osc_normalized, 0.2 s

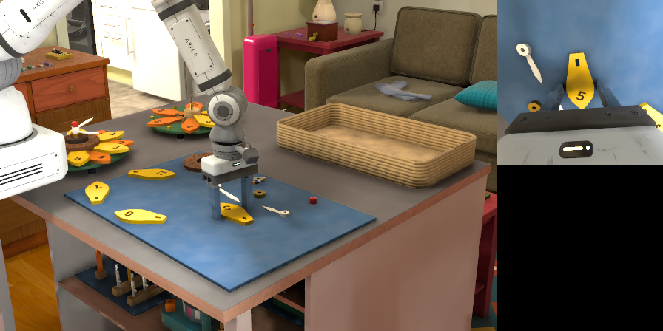R 330 -440 21, 0 0 -100, -98 18 0, 65. Base. Camera -588 -1378 625, 67 65 -36, 69 -73 -2

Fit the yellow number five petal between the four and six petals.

[0.001, -0.001, -0.002, 0.000, 0.000, 0.000, 0.54, 0.000, 0.000, 0.000]
